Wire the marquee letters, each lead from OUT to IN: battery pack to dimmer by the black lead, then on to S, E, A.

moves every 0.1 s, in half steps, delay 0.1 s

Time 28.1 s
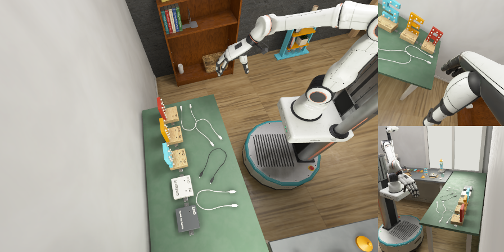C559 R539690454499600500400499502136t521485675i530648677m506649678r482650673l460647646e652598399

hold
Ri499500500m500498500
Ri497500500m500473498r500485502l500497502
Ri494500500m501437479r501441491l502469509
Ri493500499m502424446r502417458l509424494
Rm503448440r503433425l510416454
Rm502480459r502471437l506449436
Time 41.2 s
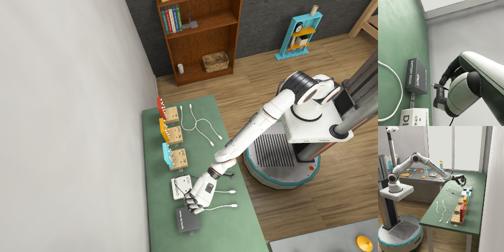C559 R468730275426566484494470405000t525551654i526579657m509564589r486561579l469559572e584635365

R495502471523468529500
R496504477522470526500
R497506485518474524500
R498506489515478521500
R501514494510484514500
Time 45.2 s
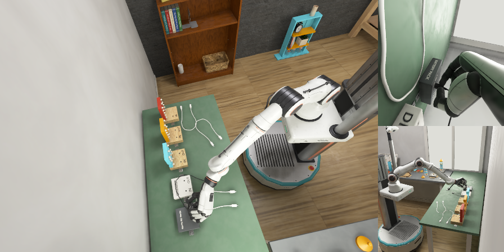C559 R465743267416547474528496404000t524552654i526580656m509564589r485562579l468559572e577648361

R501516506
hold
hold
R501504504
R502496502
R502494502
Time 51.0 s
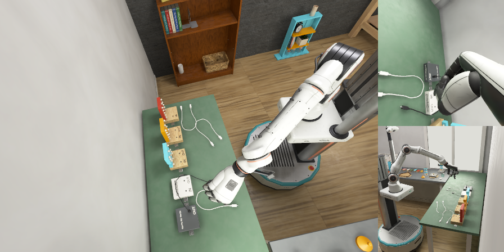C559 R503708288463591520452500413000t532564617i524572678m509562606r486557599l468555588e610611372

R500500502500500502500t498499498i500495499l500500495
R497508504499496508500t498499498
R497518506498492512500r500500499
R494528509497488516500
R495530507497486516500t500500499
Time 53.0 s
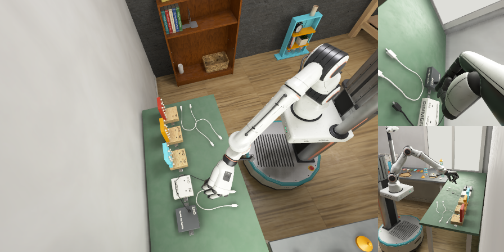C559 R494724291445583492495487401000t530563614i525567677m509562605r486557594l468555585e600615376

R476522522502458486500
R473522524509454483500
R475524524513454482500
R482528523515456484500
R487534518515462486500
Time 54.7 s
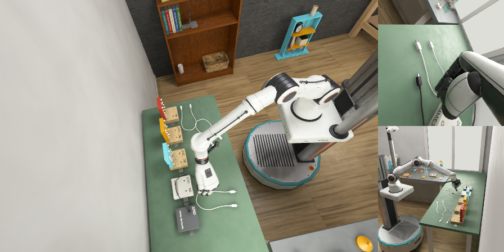C559 R488744298470594484548500412000t530563614i525567677m509562605r486557594l468555585e574642374

Rt498493536i497536506
Rt494462559i495561504l501500500
Rt493429549i499559499
Rt495436523i500548493l502501500
Rt498461501
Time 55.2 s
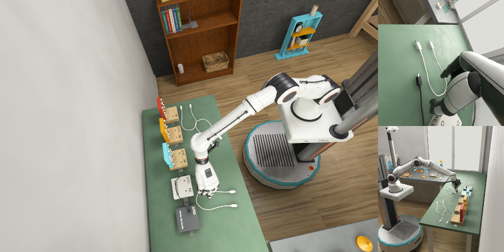C559 R488744298470594484548500412078t522499678i521634680m509562605r486557594l469555585e574642374

Rt499485497
hold
hold
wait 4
R502498502500502498500t500509502i500497501
R503496505501504496500t500515502i500492501
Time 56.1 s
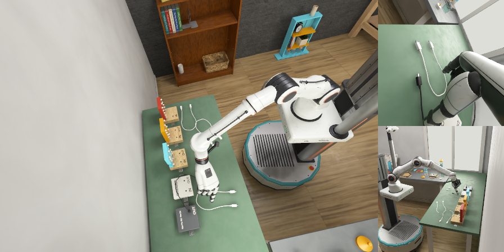C559 R488744298471594484548500412095t521486676i521643678m509562605r486557594l470556585e574642373

R503494507499506496500t500516501i500490500
R505494507499508494500t500511500i500491499
R507494507500512490500t500510499i500492499
R506494509500514488500t500512500i500489500
R506492511500514488500t500512500i500488500
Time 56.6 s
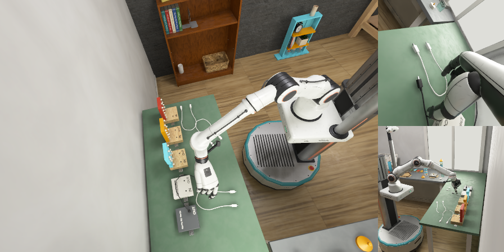C559 R489743300477596486539496408064t522509676i521626678m509562605r486557594l470556585e574641374

R506492509501516486500t500511500i500488500
R508494510501516484500t500510496i500488494
R508494510501516486500t500509491i500488486
R506494511501516486500t501510483i502488480
R506492511501518486500i502490486
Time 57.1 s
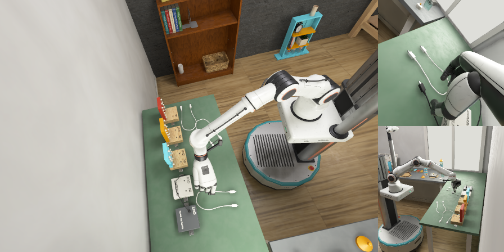C559 R491742302488599489524493403034t522527667i522603663m509562605r486557594l470556585e574641376

R506492511501518484500t501503491i502490493
R508492512501516484500t501506494i501491499
R506494511501516486500t502511496i501494500
R506494511501516486500
R506494509501518486500t501507499
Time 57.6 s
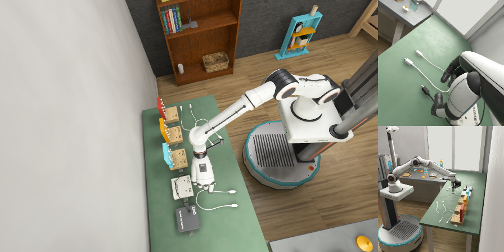C559 R493741305501600491507491401016t524540655i525592657m509562605r486557594l470556585e574640377

R506494509501518484500t499496499i500496499r500500499
R506496509501516484500t499502497i501490496m500500497r500501497l500500497
R506496511501516486500t500502500i500499500m500500501r499500500l500499500
R506496511501516486500t501506499i501498499m500500499r500500499l500500499
R506498509501518484500t500501502i499505502m500500502r500500501l500500501
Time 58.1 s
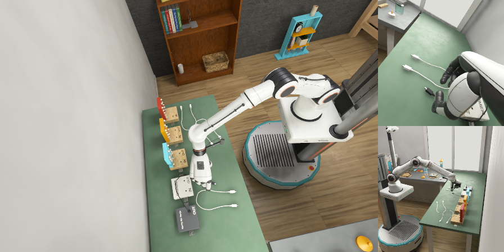C559 R495740307514599491490492401010t524543654i525587656m509562604r486557593l470555584e574640379

R504500509501518484500t500500501i499503501r500500501
R504502509501516486500
R504502509501516486500
R504504509501518484500
R505508507499518486500
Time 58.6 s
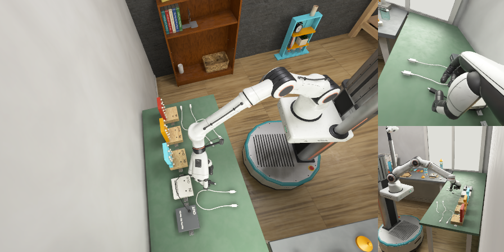C559 R497741309527595488472496404012t524543655i525590657m509562605r486557594l469555584e573641380

R503512507499516486500
R503514507501516486500
R501516504501516486500
R500520502500514490500
R498524500499510494500
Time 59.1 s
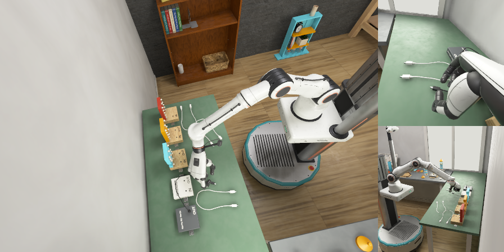C559 R497746310537591483458500409012t524543655i525590657m509562605r486557594l469555584e571643381

R500522498
R500518498
R500510498
R502506500
R502504500
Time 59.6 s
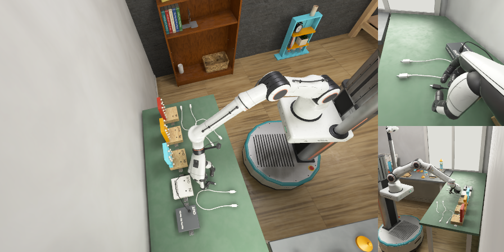C559 R497751309538591482457500410012t524543655i525590657m509562605r486557594l469555584e570646380

R502504500
hold
hold
hold
R502498500500498500500
R502500498
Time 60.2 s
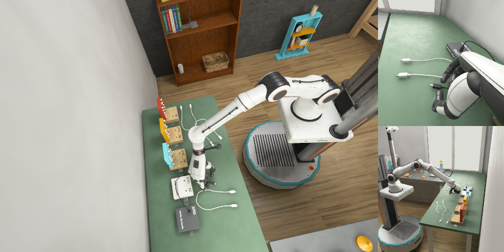C559 R497752309538591482457500410012t524543655i525590657m509562605r486557594l469555584e569647380

R503502494
R503500494
R503500494
R503502494
R503504496
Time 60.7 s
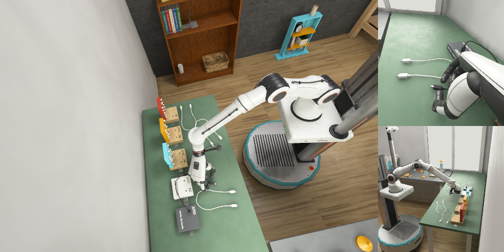C559 R497753307538591482457500410012t524543655i525590657m509562605r486557594l469555584e569648379

R500504498
R500504498
R500504498
R502506498
R502506500
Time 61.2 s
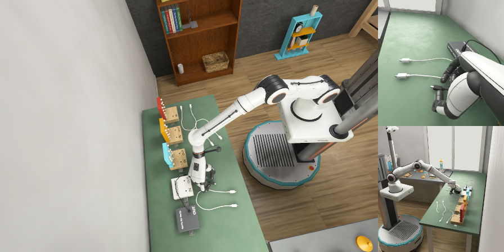C559 R497755306538591482457500410012t524543655i525590657m509562605r486557594l469555584e568649378

R502506500
R502506502
R502506502
R502506502
R502506502
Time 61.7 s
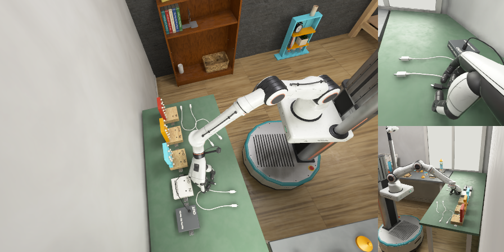C559 R497757306538591482457500410011t524543655i525590656m509562605r486557594l469555584e568651378

R502508502
R502498502
hold
hold
hold
hold
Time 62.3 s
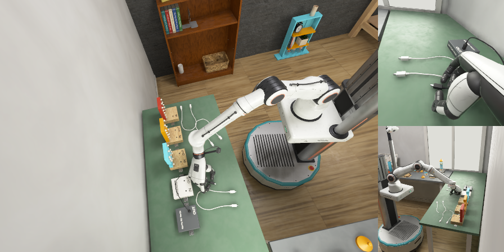C559 R497757306538591482457500410012t524543654i525590656m509562605r486557594l469555584e568651378

hold
Ri500501500
Rt500504500i500498500
Rt500506500i501495500
hold
Ri500495500
Rt500502500i500495500
Ri500495500
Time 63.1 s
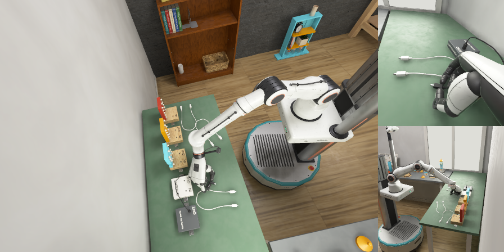C559 R497757306538591482457500410002t525549654i525584657m509562605r486557594l469555584e568651378

Rt500503500i501495500
Rt500503500i501495500
Rt500501499i500498499r500500499
Rt500504498i500496497m500500496r500500496l501501497
Rt501505497i501495496l501501496
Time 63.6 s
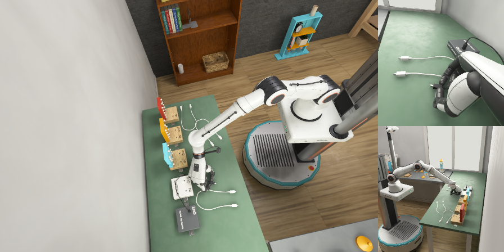C559 R497757306538591482457500410000t525550654i526580657m509562604r486557592l469556583e568651378

Rt500502498i500498498m500500495r500500496
Rt500501499i500499499m500500495r500500496l501501497
Rr500501496l501501497
Rt500503500i500498500m500500496r500501496l500501497
Rt500504499i501497499m500500496r500501497l500501497
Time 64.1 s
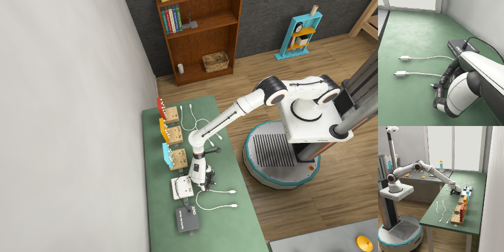C559 R497757306538591482457500410000t525551654i526581656m509562596r486558585l470558577e568651378

R504492501t500506498i501494497m500501496r500501497l500501497
R504486503t501507497i502492496m500501497r500501497l500501497
R500476502499500504500t501508497i501492496m500501497r499501497
R498468500499496508500m500501497r499501497l500501498
R494458497497492516500r500502498
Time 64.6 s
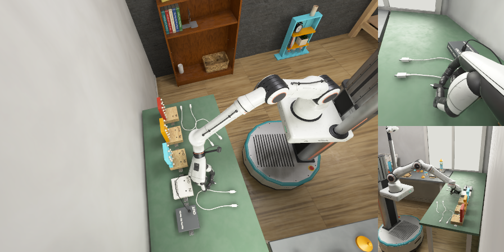C559 R497753306536592482458498409000t525551654i526580656m509563591r486559581l469559573e569647379

R489456496495488526500
R481452494494486535500
R477454492492486543500t501508497i502491496m500500499r499501499
R472456489493484550500t501510496i502489495
R468462488492484553500t501508497i502491496l500500499
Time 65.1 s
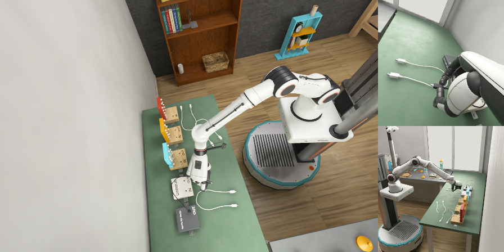C559 R489742303505598480474482405000t525552654i526580656m509564589r485561580l469560573e575637380

R464466487494486556500t501511495i502489494
R464472487496488556500t501513494i502487493
R464476485498488557500t502515493i503485492l501500500
R464478483498488557500t502517492i503483491
R462480483500488557500t502518491i503483490
